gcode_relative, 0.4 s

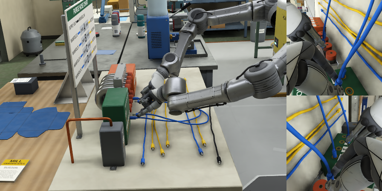R 781 86 84, 77 -3 -64, 1 100 -5, 2, tips 16 37 135, 17 62 135, 7 49 68, -11 47 60. L 782 237 88, 77 2 -63, 0 100 4, 3, tips 16 -35 135, 18 -59 136, 7 -49 67, -11 -47 60. Base. Camera 703 1627 724, 4 -93 -37, -100 -2 -5

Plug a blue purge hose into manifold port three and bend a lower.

T1 G91 G1 X0.3 Y-0.5 Z-2.2 A0.0 B0.0 C0.0 S0.0
T2 G91 G1 X0.2 Y0.1 Z-2.9 A0.0 B0.0 C0.0 S0.0
T2 M100 (thumb) 0.1 0.6 1.0
